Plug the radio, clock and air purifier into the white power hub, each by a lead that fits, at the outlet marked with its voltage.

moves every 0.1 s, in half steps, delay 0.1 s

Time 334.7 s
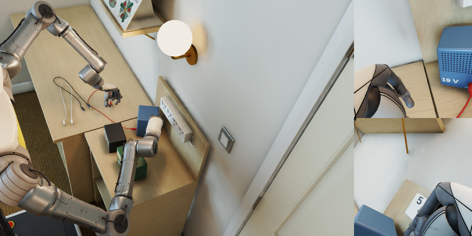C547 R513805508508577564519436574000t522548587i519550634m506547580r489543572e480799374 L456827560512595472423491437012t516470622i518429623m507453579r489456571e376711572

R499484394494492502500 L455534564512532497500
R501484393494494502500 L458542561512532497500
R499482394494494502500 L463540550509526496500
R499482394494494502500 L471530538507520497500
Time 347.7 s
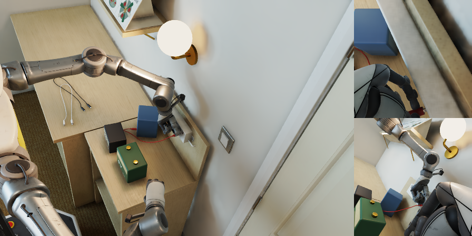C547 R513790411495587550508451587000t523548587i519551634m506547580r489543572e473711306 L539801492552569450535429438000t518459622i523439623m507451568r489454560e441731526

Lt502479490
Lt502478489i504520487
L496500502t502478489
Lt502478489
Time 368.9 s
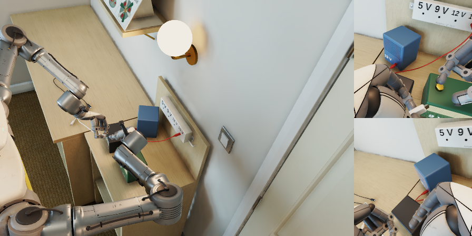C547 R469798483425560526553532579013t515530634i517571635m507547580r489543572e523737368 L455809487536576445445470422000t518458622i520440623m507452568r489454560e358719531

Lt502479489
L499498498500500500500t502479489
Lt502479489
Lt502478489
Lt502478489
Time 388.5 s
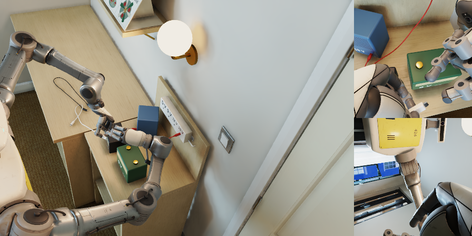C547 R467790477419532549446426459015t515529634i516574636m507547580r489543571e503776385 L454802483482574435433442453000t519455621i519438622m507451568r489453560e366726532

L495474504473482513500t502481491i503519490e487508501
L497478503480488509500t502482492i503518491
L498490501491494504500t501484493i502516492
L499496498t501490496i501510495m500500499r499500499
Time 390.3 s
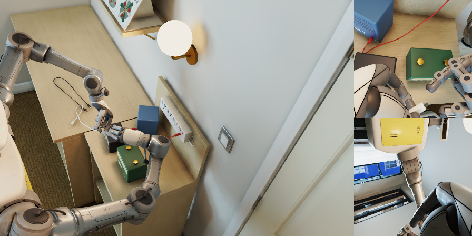C547 R464791479420534550445426461015t515529634i516574636m507547580r489543571e502777385 L453796484486557419445428458000t519456622i519437623m507451567r488453559e363727532

R480508509
R482506508
R488502503 Lt501490496m500500501r500500501
hold
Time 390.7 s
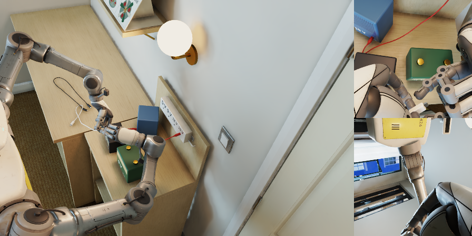C547 R459794482421534551444426463015t515529634i516574636m507547580r489543571e499779387 L453796484486557419445428458000t519456622i519437623m507451567r488453559e363727532

Lt501490496
R498498496i500499500 Lt501490496
Rt500502500i500498500 Lt501490496
Rt501505500i500495500 Lt501490496
Lt501490496
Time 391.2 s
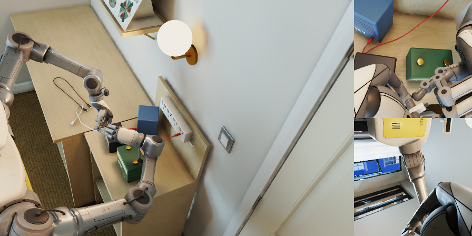C547 R459794482421534551444426463015t515529634i516574636m507547580r489543571e499779387 L453796484486557419445428458000t519456622i519437623m507451568r488453560e363727532

Rt501505500i501494500 Lt501490496
Rt501504500i501494500 Lt501490496
Rt501504500i501493500 Lt501488495i502512494
Rt501504500i501492499 Lt501486493i503514492
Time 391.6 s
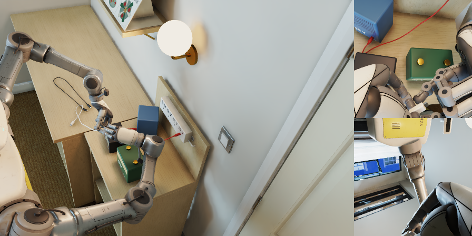C547 R458794482421534551444426463007t516535634i517571637m507547580r489543571e499779387 L453796484486557419445428458000t519456622i519437623m507451568r488453560e363727532

Rt501504500i501491499 Lt501483492i503516491
Rt501504500i501491499 Lt502481491i504518490
Rt500499500i501492499 Lt502479490i504520489
Ri501491499 Lt502478489i504521488
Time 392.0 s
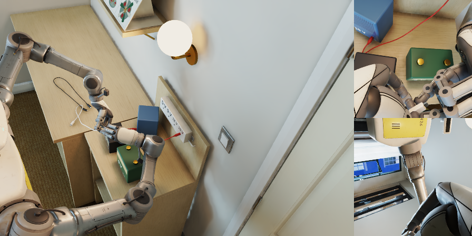C547 R459794482421534551444426463002t517539635i517566637m507547580r489543571e499779387 L453796484486557419445428458000t519456622i519438623m507451568r488453560e363727532

Rt502509497i502487496m500500499r500500499 Lt502479489
Rt504522492i504476489m500500497r500500497 Lt502479489i504521487
Rt507533486i507467482m500500496 Lt502479489
Rt507534484i507465480r500500497 Lt502479489
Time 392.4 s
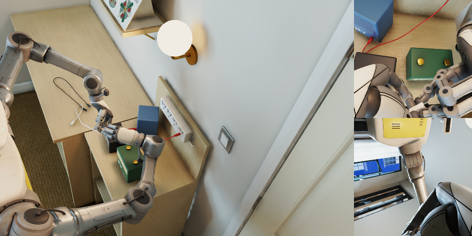C547 R459794482421534551444426463000t517540634i518560636m507547579r489543570e499779387 L453796484486557419445428458000t519455622i520438623m507451568r488453560e363727532

Ri507466481m500500497r500500497 Lt502479489
Rt504533484m500500497r500500497 Lt502479489
Rt504533484m500500497r500500497 Lt502479489
Rt504533484m500500497r500501497 Lt501484492i503516491
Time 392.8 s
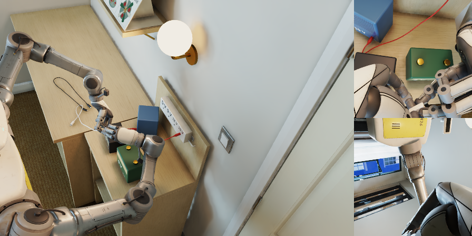C547 R459794482421534551444426463000t517542634i517559635m507547574r489543566e499779387 L453796484486557419445428458000t519455621i519438623m507451568r488453560e363727532

Rt504533484m500500497r500501497 Lt501494498i501506498
Rt504533484i507466482m500500497r500501497 Lt500501500i500500501
Rt504533484m500500497r500501498 Li500499500
Rt503533484i507465481m500500497
Rt503532484m500501497r500502499 Lt500501500i500499499
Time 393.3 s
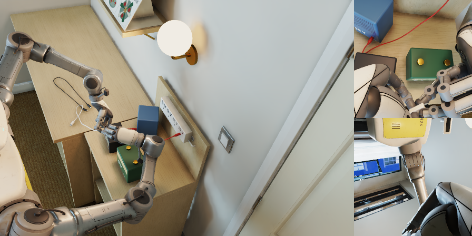C547 R459794482421534551444426463000t517542634i517560636m507547571r489544562e499779387 L453796484486557419445428458000t519457622i519437624m507451568r488453560e363727532

Rt503533484 Lt500503500i500498499
Rt503533484 Lt498510500i499493500m500501504r500501503
Rt503532484 Lt497517500i498489500m500501506r500501506
Rt503533484 Lt497518500i498492500m500500506
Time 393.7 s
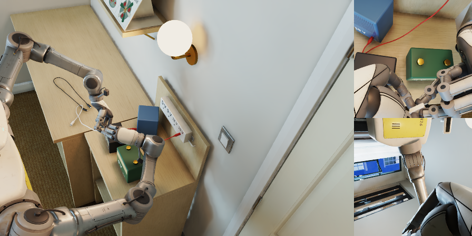C547 R459794482421534551444426463000t517542634i518559636m507548568r489546561e499779387 L453796484486557419445428458000t518459621i519433623m507452569r488454561e363727532

Rt503533484 Lt498508500i499497500m500500507r501501506
Rt503533484 Lt500500501i500502500m500500506r501501505
Rt503533484 Lm500501505r501502504
Rt503533484
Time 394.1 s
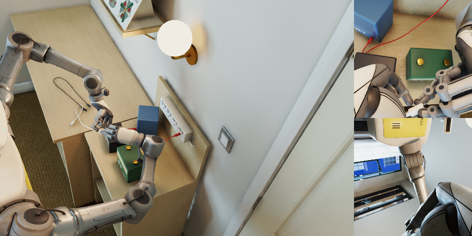C547 R458794482421534551444426463000t517542634i518559636m507548568r489546561e499779387 L453796484486557419445428458019t516474622i517426623m507452577r489455569e363727532

Rt503533484 Lr500501501
Rt503533484
Rt503533484
Rt503533484
R498498496498502501500t503533484
R498498496486506508500t503533484
R500498496473512518500t503533484
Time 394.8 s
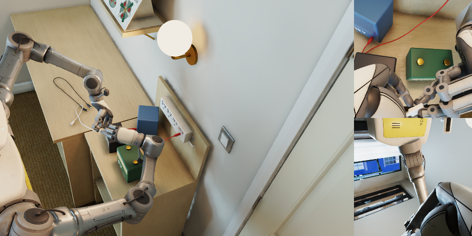C547 R458794482421534551444425464000t517542634i518559636m507548568r489546561e499779387 L453796484486557419445428458015t516471623i518427623m507453580r489457571e363727532

R500498496460518528500t503533484
R501498497449522534500t503533484
R499498498445524539500t503533484
R500498496441526540500t503533484
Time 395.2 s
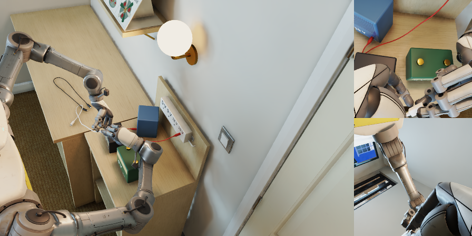C547 R459794482421535550457410494000t517542634i518559636m507548568r489546561e501785379 L453796484486557419445428458015t516471623i518427623m507453580r489457571e363727532

R500500496441528540500t503533484 L498500496502498499500
R500500496443528539500t503533484 L500500496
R500498496445526539500t503533484 L502500495500496500500
R500498496445526539500t503533484 L502500495500496500500
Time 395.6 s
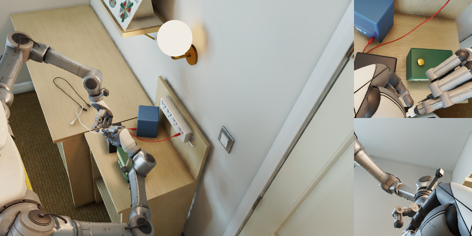C547 R459794482420534550487409540000t517542634i518559636m507548568r489546561e502791364 L453796484487558420446428457015t516471623i518427623m507453580r489457571e363727532

R500500496449524534500t503533484 L500500496
R498498496456520529500t503533484 L500500494502498499500
R498498496466516523500t503533484 L500500494501496497500
R498498496476512515500t503533484 L500500496
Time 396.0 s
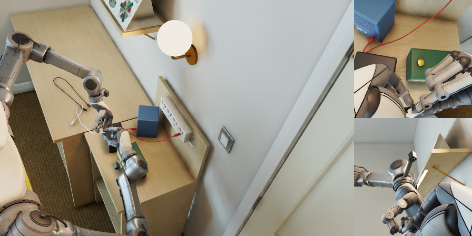C547 R459794482420532550517432571000t517542634i518559636m507548568r489546561e504794354 L454797483489558419446428456015t516471623i518427623m507453580r489457571e363727532

R498498496486508508500t503533484 L501500497500498500500
Rt503533484
Rt503533484
Rt503533484
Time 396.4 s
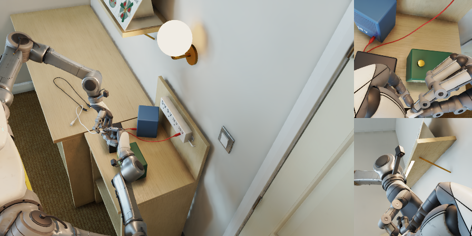C547 R459794482421533551526442577000t517542634i518559636m507548568r489546561e504794352 L454797483491558419447428455015t516471623i518427623m507453580r489457571e363727532

Rt503533484
Rt503533484
Rt503533484 Lt500498500i500501501
Rt503533484 L500496496499494503500t501494500i500504501
Rt503533484 L501496497499488503500
Rt503533484 L499496498499492503500t501494500i501506500
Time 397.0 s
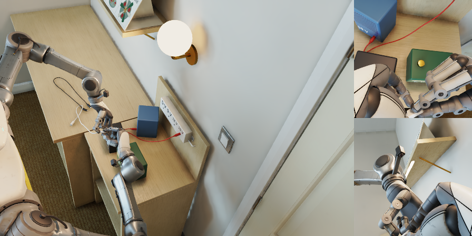C547 R459794482421533551526442577000t517542634i518559636m507548568r489546561e504794352 L454797483492558419448428454013t516470623i518428624m507453580r489457571e363727532

Rt503533484 Lt501494500i501506500
Rt503533484 Lt501494500i501506500
Rt503533484 Lt501494500i501506500
Rt503533483 Lt500498499i500502499
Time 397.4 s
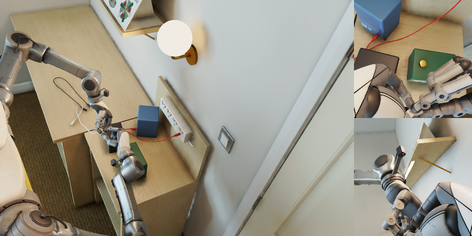C547 R459794482421533551526442577000t517542634i518559636m507548568r489546561e504794352 L454797483494557418451427453002t518462623i519435624m507453580r489457571e362727532

Rt502533483 Lt501490496i502510495m500500499r500500499
Rt502533483 Lt502481491i503518489m500500497r500500497
Rt502533483i507466481 Lt503476488i505523485m500500496
Rt502533484 Lt503477489i505522486r500500497
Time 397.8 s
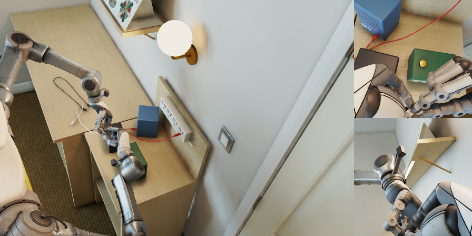C547 R459794482421533551526442577000t517542634i518560636m507548568r489546561e504794352 L454797483494557418451427453000t518460622i519437624m507453579r489457570e362727532

Rt502532484 Lt503477490i505522487m500500497r500500497
Rt502532484 Lt502477490m500500497r500500497
Rt502533484 Lt502477490m500500497r500500497
Rt502533483 Lt502477490m500500497r500499497
